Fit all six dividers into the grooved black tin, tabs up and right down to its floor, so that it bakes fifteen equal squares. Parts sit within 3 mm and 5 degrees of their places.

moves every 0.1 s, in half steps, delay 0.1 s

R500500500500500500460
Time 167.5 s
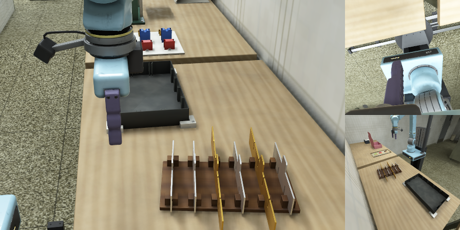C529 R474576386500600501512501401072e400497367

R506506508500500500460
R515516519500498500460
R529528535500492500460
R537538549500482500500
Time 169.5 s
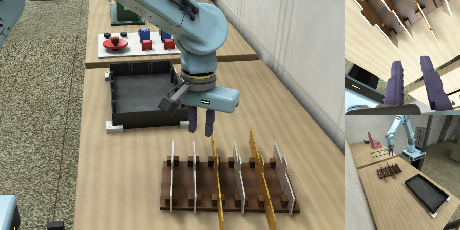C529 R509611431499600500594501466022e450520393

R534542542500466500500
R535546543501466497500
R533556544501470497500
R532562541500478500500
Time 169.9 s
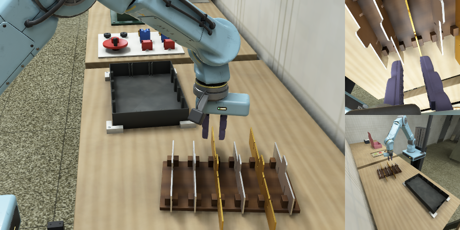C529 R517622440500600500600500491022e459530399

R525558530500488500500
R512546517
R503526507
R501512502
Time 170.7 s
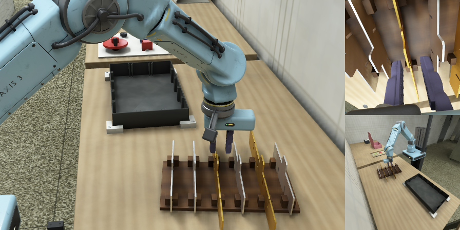C529 R520632445500600500600500496022e465539403

R499532498
R502542499503500501500
R504544500
R504536500
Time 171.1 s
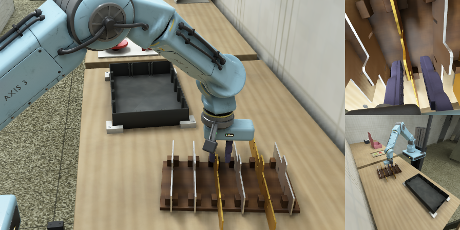C529 R521641444500600501600500497022e468543404

R503524501
R502512499
hold
hold
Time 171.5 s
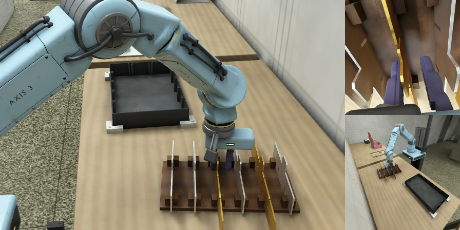C529 R521644444500600501600500497022e469545404

R500500500500500500478
hold
hold
hold
hold
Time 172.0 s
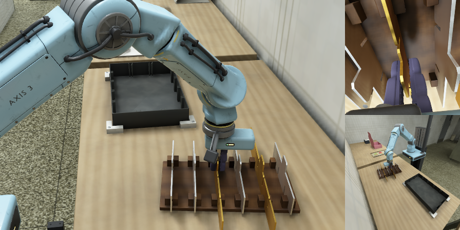C529 R521644444500600501600500497003e469545404

hold
hold
hold
R500484500
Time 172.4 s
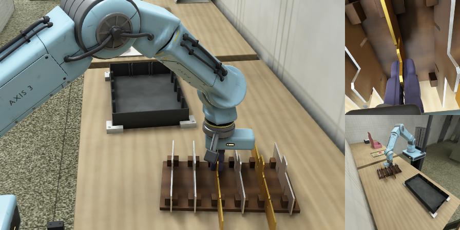C529 R521644444500600501600500497002e469545404

R500466500
R500442500
R497428503
R485422520500498500500
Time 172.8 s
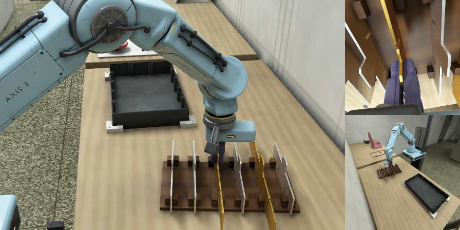C529 R521635444500600501600500497002e466539402

R469428543500496500500
R453448565498492501500
R442472577498488501500
R437490583500486500500
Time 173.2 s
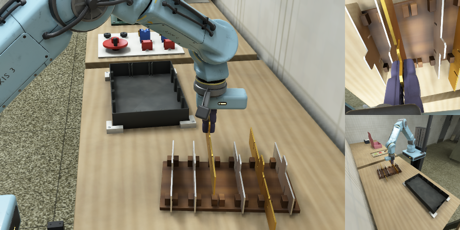C529 R513621455499600501600501501002e458534408

R436496586500486500500
R439498583500488500500
R446500575500490500500
R458500557500494500500
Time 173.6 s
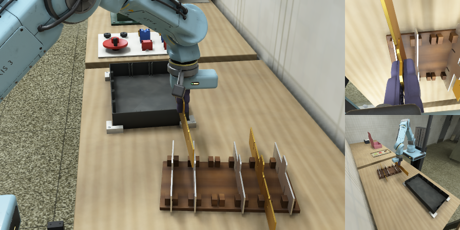C529 R500621473499600500599501511002e453536417

R473500537500496500500
R488498517
hold
R500500500
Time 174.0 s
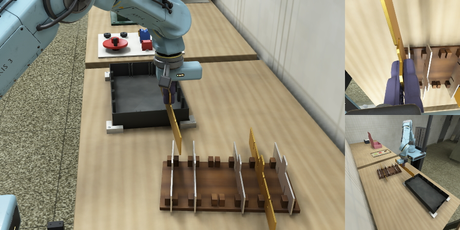C529 R494621480499600500599501514002e451537420

hold
hold
B500506500
B500516500
B499528500
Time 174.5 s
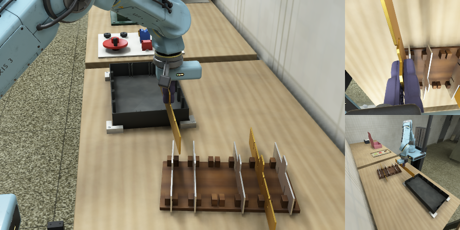C529 R494621483499600501599500514002e451537423

B499537500
B499546500
B499553500
B499559500
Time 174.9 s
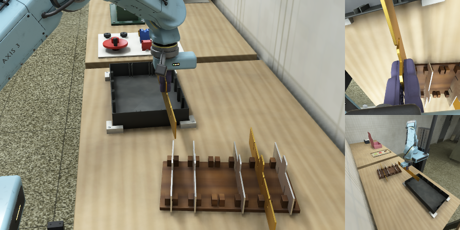C529 R491621503499600501599500514002e448537443

B498561500
B499563500
B499560500
B498557500
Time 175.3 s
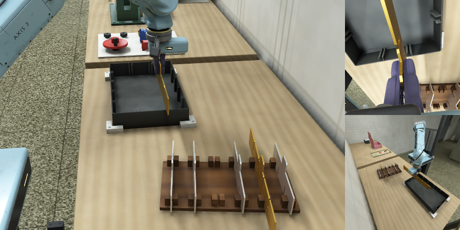C529 R488621530499600500599501514002e444537470

B499553500
B500544500
B499536500
B499526500
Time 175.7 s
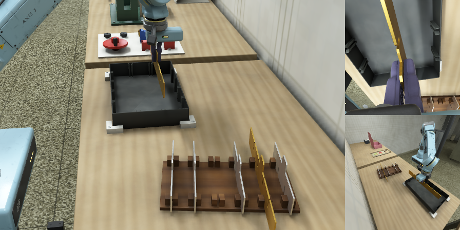C529 R485621551499600500599501514002e441537490

B500515500
hold
hold
hold
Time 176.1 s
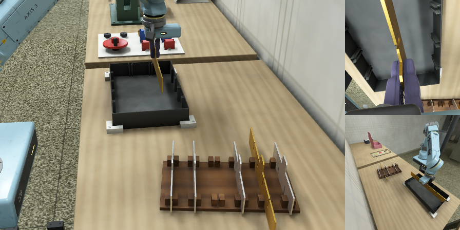C529 R484621554499600500599500514002e441537494

hold
hold
hold
R501514502
R502528504
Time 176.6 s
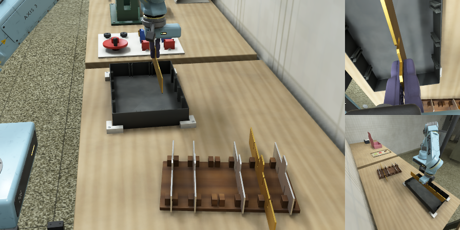C529 R484622554500600501599500514002e441537494

R501538506
R501538506
R500532504
R501526502
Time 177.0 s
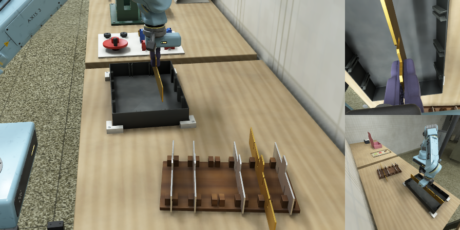C529 R484630556499600500599501514002e443541497

R500520500
R500520500
R500524500
R501526502
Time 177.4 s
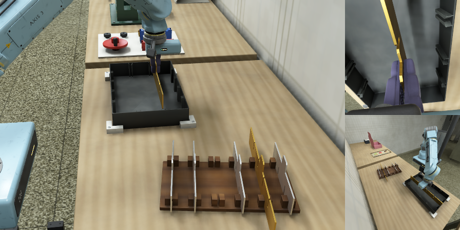C529 R485635556499600500599500514002e444544498

R500532500
R500536500
R498536501
R498528501
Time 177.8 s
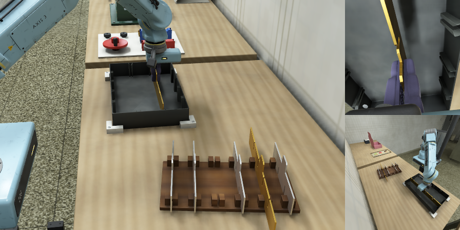C529 R485643555499600501599501514002e446548499

R498520501
R499514503
R499506503
hold
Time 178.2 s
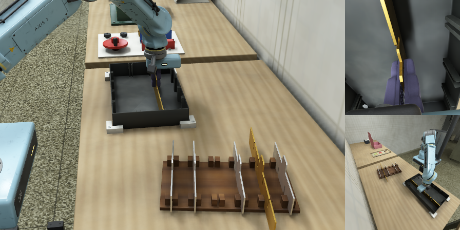C529 R485645555499600501599500514002e447549500

hold
R500500500
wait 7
R500500500500500500516
hold
hold
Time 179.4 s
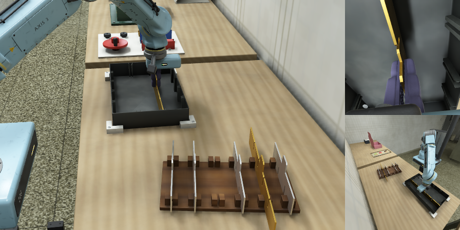C529 R485646555499600501599501514013e447549500

hold
R500496500
R496484500
R491464500
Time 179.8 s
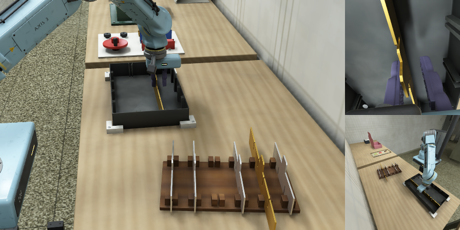C529 R485645555499600501599501514022e446548499

R493438499
R502420490
R519428465
R535446436
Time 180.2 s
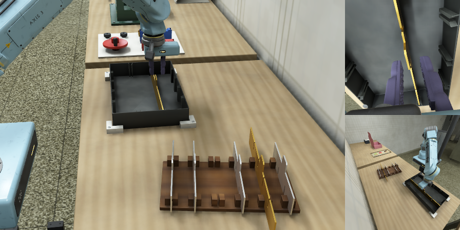C529 R484631554500600501599500514022e443539494

R544472418500502500500
R548490412500504500500
R549500410499504503500
R550506407499504503500
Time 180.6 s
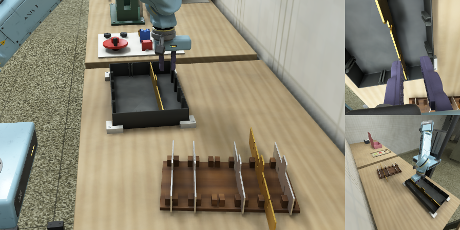C529 R494625536500600501599500512022e447534482

R551508409500506500500
R553508408
R553506408500504500500
R550508407500506500500
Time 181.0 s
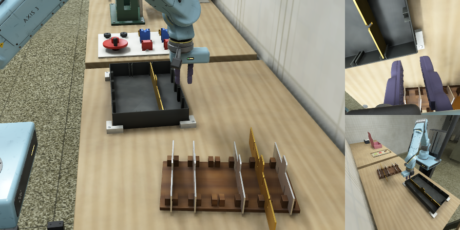C529 R505627515499600501600501509022e453533470

R547508411500506500500
R551508409500504500500
R552506411500504500500
R550506407500506500500
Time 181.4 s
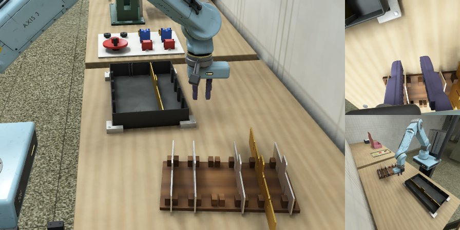C529 R516628495499600501600501505022e458534460

R550508407500506500500
R551508409500504500500
R550508407499504498500
R552508406499506498500
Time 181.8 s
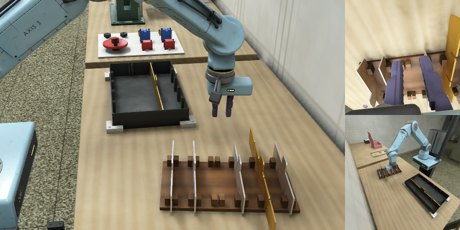C529 R528630475499600501600501501022e463538449

R552508406
R550508412500502500500
R545506416500504500500
R541506425
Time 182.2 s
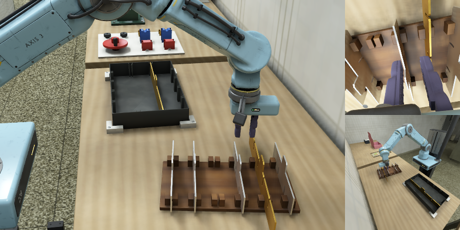C529 R539632455500600501600500498022e468545439

R531504442
R519502465
R510502484
hold
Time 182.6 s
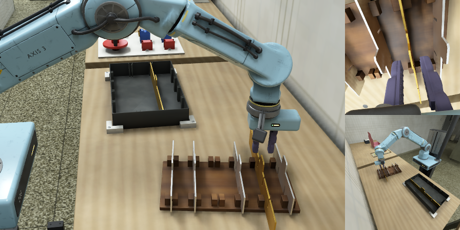C529 R545632444500600501600500497022e471549435

R500500500
hold
R500504500
R500518500
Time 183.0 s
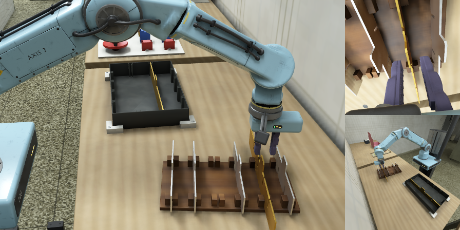C529 R545633444500600501600500497022e471549435

R503532501
R504542500
R507544501
R507534501
